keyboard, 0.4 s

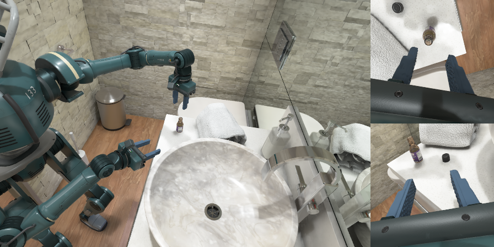R -69 664 563, 69 26 67, 69 1 -72, 55. L 32 583 748, 1 100 0, -75 1 67, 45. Camera 1608, 6 68 73, 100 -9 0

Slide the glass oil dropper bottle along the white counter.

L> a13 r35 s1
